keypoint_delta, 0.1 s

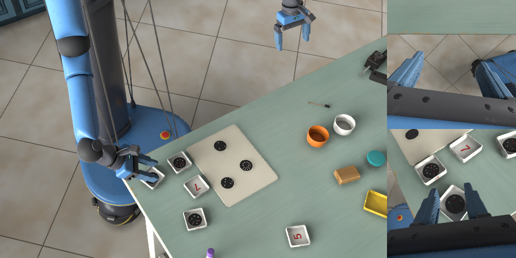R -84 1295 738, 76 64 7, 11 -1 -99, 45. L 383 1192 1206, 17 97 -19, -92 9 -37, 94. Base. Camera 1342, 3 82 57, 100 -3 0

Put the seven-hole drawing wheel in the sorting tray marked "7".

R497512498499500500498501500 L500500500 B500500500
